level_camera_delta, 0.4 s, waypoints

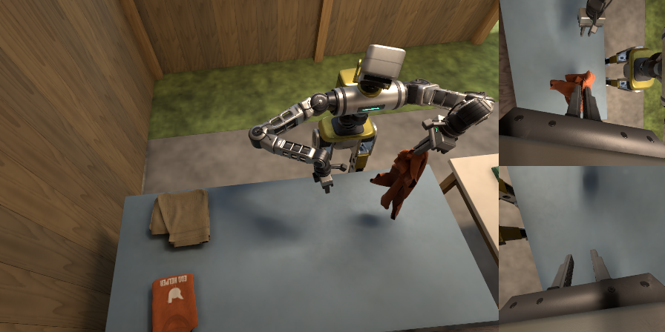R 270 1211 606, 23 96 -15, 14 -18 -97, 32. L 525 868 568, -31 95 5, 20 1 98, 6. Base. Camera 1426, -6 85 52, 100 6 0

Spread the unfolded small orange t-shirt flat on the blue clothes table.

R500500500 L494509510494533490501 B500500500
